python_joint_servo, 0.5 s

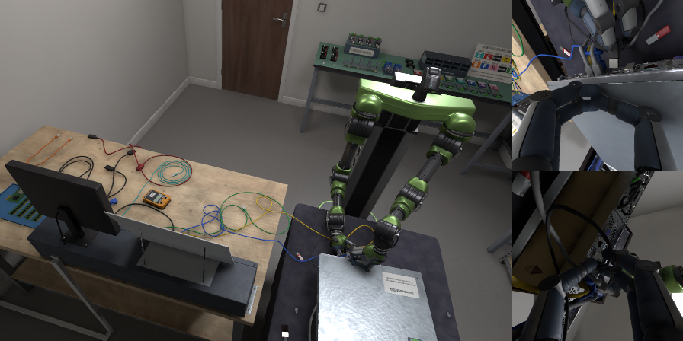R joints 1 -1 101 20 -18 -66, 670 -145 892, 78 53 33, -60 50 62, 2, tips 0 -9 143, 12 15 146, -12 5 144. L joints -28 63 45 -14 -96 -81, 727 -166 937, 6 -53 -85, 38 80 -47, 0, tips 0 0 125, 12 -5 128, -12 -3 129. Torso joints 480. Base. Camera 1466 -523 2107, -70 -11 -70, -24 97 8
right.servo_j([0.020, -0.025, 1.755, 0.340, -0.322, -1.146])
right.gripper.move(0.002)
right.move_thumb(0.000, -0.009, 0.143)
right.move_index(0.012, 0.015, 0.146)
right.move_middle(-0.012, 0.005, 0.144)
left.servo_j([-0.493, 1.105, 0.791, -0.237, -1.681, -1.420])
left.gripper.move(0.000)
left.move_thumb(0.000, 0.000, 0.125)
left.move_index(0.012, -0.005, 0.128)
left.move_middle(-0.012, -0.003, 0.129)
torso.move(0.480)
base.move(0.000, 0.000, 0.000)

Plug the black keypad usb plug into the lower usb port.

right.servo_j([0.015, -0.008, 1.715, 0.366, -0.287, -1.160])
right.gripper.move(0.000)
right.move_thumb(0.000, 0.000, 0.138)
right.move_index(0.012, 0.014, 0.146)
right.move_middle(-0.012, -0.008, 0.136)
left.servo_j([-0.491, 1.098, 0.786, -0.236, -1.669, -1.420])
left.move_thumb(0.000, 0.004, 0.128)
left.move_index(0.012, -0.004, 0.131)
left.move_middle(-0.012, -0.005, 0.131)
